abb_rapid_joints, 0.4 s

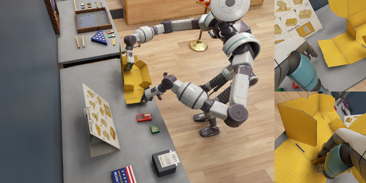R joints 90 42 -57 84 92 -63 -69, 841 -173 26, 32 3 -95, -4 100 2, 0, tips 19 47 152, 30 64 153, 6 64 154. L joints 85 62 -55 115 57 -68 52, 723 270 82, -5 -17 -98, -100 1 5, 86, tips 21 14 152, 22 -130 153, 8 -54 93. Torso joints 378. Base. Camera 967 1316 1303, -9 -68 -72, -99 16 -2
T_ROB_R: MoveAbsJ [89.7,42.2,-57.4,83.8,92.1,-63.4,-69.4], vmax, fine, tool0;
T_ROB_R: g_MoveTo 0.0;
T_ROB_R: Set_thumb [18.5,46.8,152.3];
T_ROB_R: Set_index [30.3,63.8,153.4];
T_ROB_R: Set_middle [5.6,64.2,153.6];
T_ROB_L: MoveAbsJ [84.5,62.4,-54.9,114.8,56.5,-68.4,51.8], vmax, fine, tool0;
T_ROB_L: g_MoveTo 85.6;
T_ROB_L: Set_thumb [21.0,14.1,151.7];
T_ROB_L: Set_index [21.6,-129.6,152.7];
T_ROB_L: Set_middle [8.4,-54.3,93.0];
Set_torso [378.2];
Set_base [0.0,0.0,0.0];

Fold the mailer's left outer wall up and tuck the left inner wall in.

T_ROB_R: MoveAbsJ [88.9,41.4,-57.9,82.1,92.0,-63.2,-70.6], vmax, fine, tool0;
T_ROB_R: Set_thumb [24.5,69.1,144.2];
T_ROB_R: Set_index [28.7,51.7,148.7];
T_ROB_R: Set_middle [6.3,56.8,150.4];
T_ROB_L: MoveAbsJ [81.8,61.1,-55.8,112.3,54.8,-64.9,50.4], vmax, fine, tool0;
T_ROB_L: g_MoveTo 85.2;
T_ROB_L: Set_thumb [20.9,14.2,152.2];
T_ROB_L: Set_index [21.6,-129.6,153.0];
T_ROB_L: Set_middle [8.4,-54.2,92.3];
Set_base [-0.1,0.0,0.0];
